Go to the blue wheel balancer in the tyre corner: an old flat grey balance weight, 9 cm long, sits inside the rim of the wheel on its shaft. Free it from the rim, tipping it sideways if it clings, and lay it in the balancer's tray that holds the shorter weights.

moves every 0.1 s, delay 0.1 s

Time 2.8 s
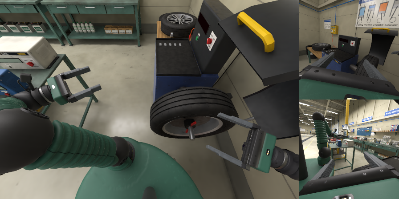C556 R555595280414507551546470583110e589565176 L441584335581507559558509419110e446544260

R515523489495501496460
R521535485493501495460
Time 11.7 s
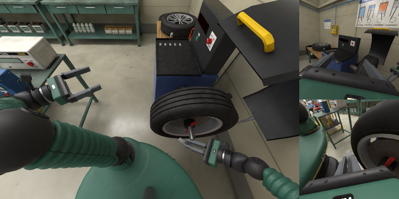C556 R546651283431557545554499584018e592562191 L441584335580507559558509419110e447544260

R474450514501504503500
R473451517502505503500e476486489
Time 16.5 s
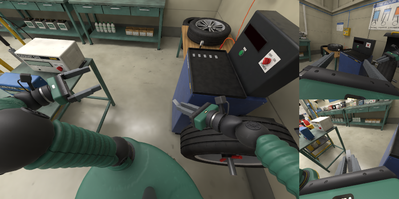C556 R542615323456556570585501553018e567546202 L441584334580507559558509419110e447544260

R539506541499517499500e489497532
R539506541499516499500e503502531
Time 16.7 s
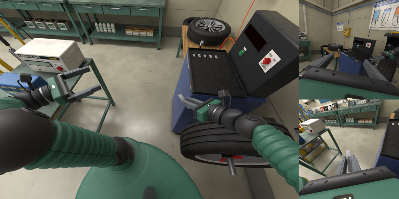C556 R550617331464557574591502542018e565545209 L441584334580507559558509419110e447544260

R540507541499516499500
R541509540499516499500
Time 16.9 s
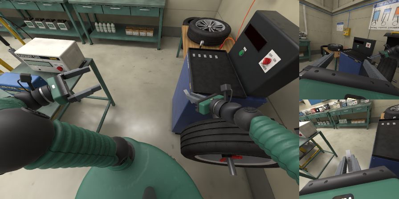C556 R558619340473558577595502532018e567546215 L441584334580507559558509419110e447544260

R540509540499516499500
R539509539499515499500
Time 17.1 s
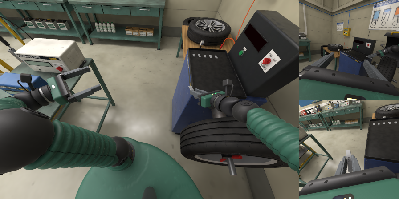C556 R564620347479558579597502524018e570549222 L441584334580507559558509419110e447544260

R538510539499515499500
R538512538499515499500
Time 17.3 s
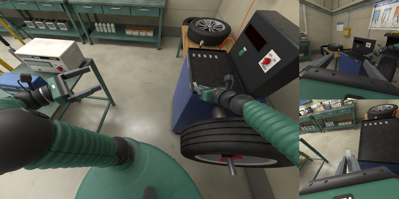C556 R573623355487559580599502514018e570551230 L441584334580507559558509419110e447544260

R538514538499514499500
R537516537499513499500
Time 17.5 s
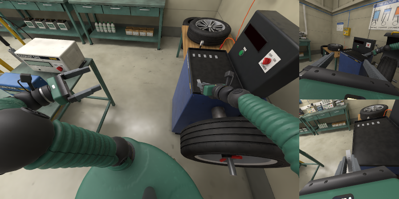C556 R581626364496560580600501504018e569554239 L441584334580507559558509419110e447544260

R536518536499513499500
R535521535500512499500
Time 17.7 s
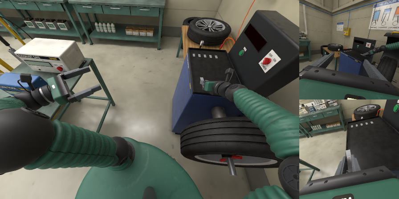C556 R590631374505561579600501493018e568559247 L441584334580507559558509419110e447544260

R532524532500511499500
R527527526500509499500
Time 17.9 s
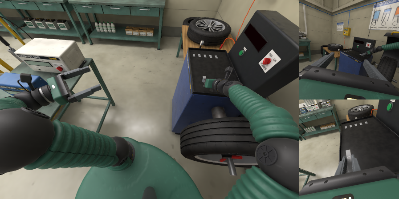C556 R596635379509561578599501488018e567565256 L441584334580507559558509419110e447544260

R521528520500507499500
R514527512500504500500
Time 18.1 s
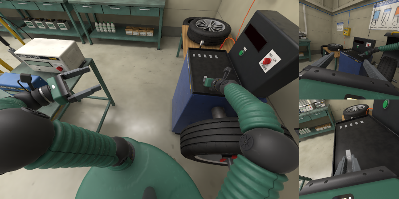C556 R600641384514562578599500483018e566571262 L441584334580507559558509419110e447544259

R508524506500502500500
R505518502
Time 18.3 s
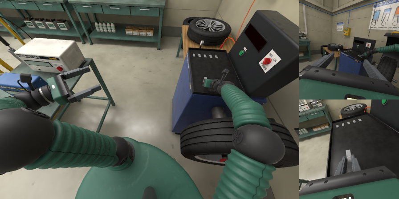C556 R602647386515562577598500481018e567575264 L441584334580507559558509419110e447544259

R502512500501501500500
R500505499
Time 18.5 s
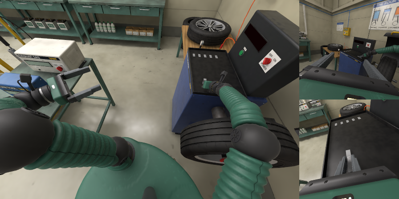C556 R603649386515561578598500481018e569577265 L441584334581507559558509419110e447544259

hold
hold
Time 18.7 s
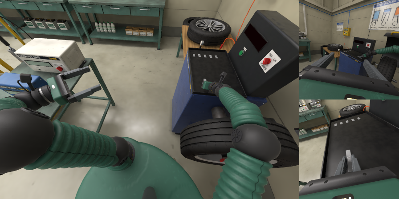C556 R603649386516561578598500480018e569577265 L441584334581507559558509419110e447544260

hold
R500502498499500500540
R500502498499500500540
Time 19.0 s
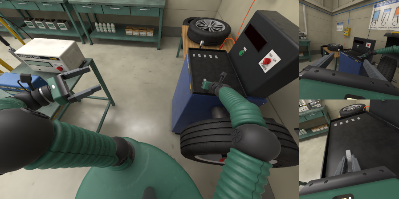C556 R603649386516561578598500480025e569577265 L441584334581507559558509419110e447544260

R497502499499499501540
R495502500499499501530
